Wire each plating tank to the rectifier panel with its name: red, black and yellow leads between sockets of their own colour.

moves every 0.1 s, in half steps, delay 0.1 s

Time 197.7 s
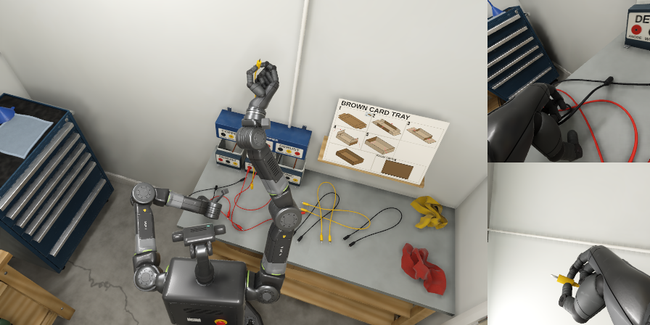C554 R502671460460435565585500552001t519535606i519556608m507545563r490543556l478542550e527770390 L448893465518596523578500438024t517480606i516425608m506457574r490460566l479461560e387820435

L492448488507508493500
L489446485509510492500
L487442482512514489500
L484440479515516487500
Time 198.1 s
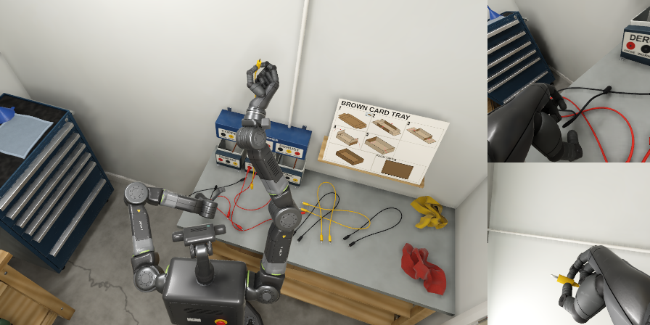C554 R502671460460435565585500553001t519535606i519556608m507545563r490543556l478542550e527770390 L447883464523594526575500434024t517480606i516425608m506457574r490460566l479461560e381814432

L480438475515518484500
L480438472515518484500
L482438474515520484500
L484446476514518485500
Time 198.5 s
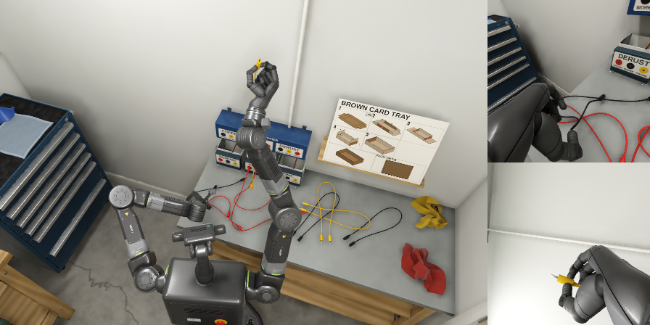C554 R502671460460435565585500553001t519535606i519556608m507545563r490543556l478542550e527770390 L444872460536588532567499426024t517480606i516425608m506457574r490460566l479461560e369810426

L487458482511514488500
L491474487506510492500
hold
hold
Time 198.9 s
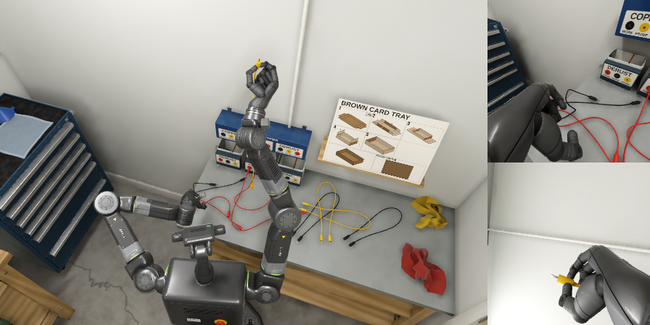C554 R502671460460435565585500553001t519535606i519556608m507545563r490543556l478542550e527770390 L441863456546582534559500420024t517480606i516425608m506457574r490460566l479461560e358810419

hold
hold
hold
hold
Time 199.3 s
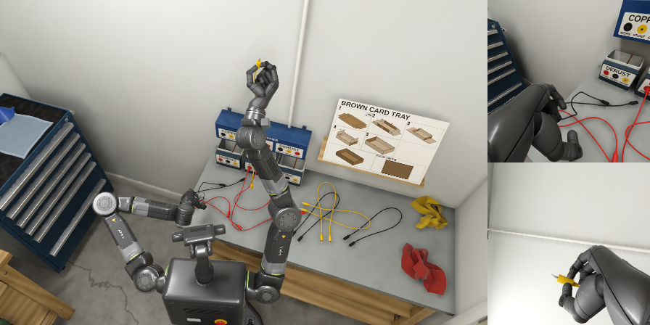C554 R502671460460435565585500553001t519535606i519556608m507545563r490543556l478542550e526770390 L441863456547582534559500419024t517480606i516425608m506457574r490460566l479461560e357810419

hold
hold
hold
Ri504484489
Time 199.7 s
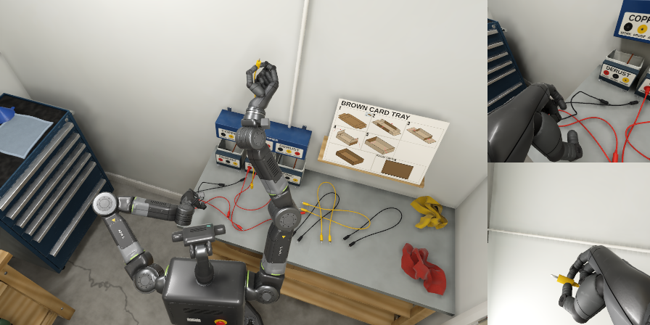C554 R502671460460435565585500553001t519535606i519556608m507545563r490543556l478542550e526770390 L441863456547582534559500419024t517480606i516425608m506457574r490460566l479461560e357810419

hold
hold
hold
hold
